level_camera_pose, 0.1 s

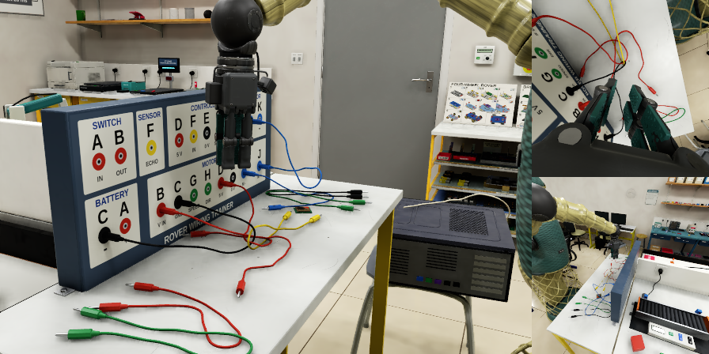R -56 188 861, -3 100 -1, 37 0 -93, 24. Camera 1233, 0 25 97, 100 -1 0
R486547465497600499537500407024

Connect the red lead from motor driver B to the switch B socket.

R488544460498600498566500425038
